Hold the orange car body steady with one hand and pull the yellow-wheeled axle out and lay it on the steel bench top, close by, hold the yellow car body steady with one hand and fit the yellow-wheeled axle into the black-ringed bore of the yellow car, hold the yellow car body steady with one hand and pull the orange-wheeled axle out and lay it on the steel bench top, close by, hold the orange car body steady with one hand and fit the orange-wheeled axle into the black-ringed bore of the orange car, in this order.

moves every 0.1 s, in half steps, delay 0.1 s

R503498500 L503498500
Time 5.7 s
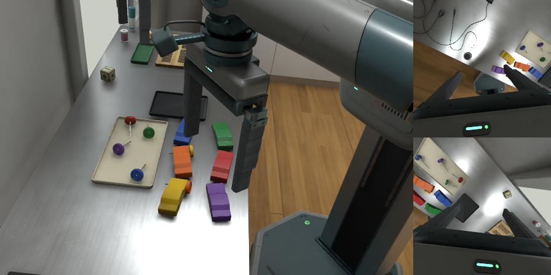C538 R459617503500600500447500585128e518536564 L510603366500600500447500585128e582550322

hold
R504496502
R505496506500502500500
R506496511500504500500
R508498517500506500500
R511498521499508498500
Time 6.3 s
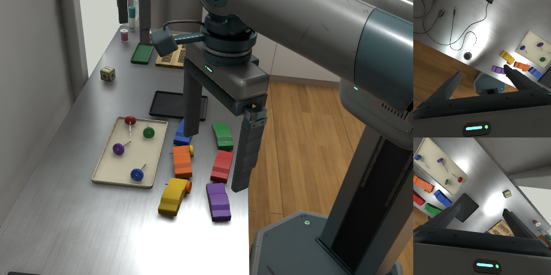C538 R460616504500600500448500586128e519537565 L510603366500600500447500585128e582550322

R512500526497510500500
R513500530497510500500e514512522
R516502533499512498500
R520504535498512497500
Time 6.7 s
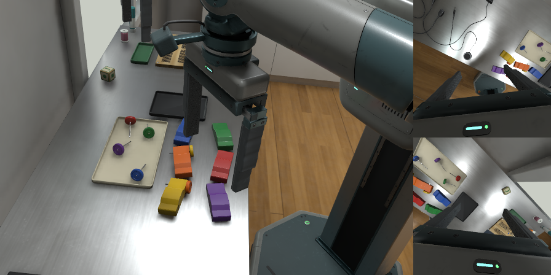C538 R461617508501600498453502588128e522540569 L510603366500600500447500585128e582550322

R521506537496514495500
R524510537496516495500
R526512538496516495500e520530533
R528516536495516494500e520532533
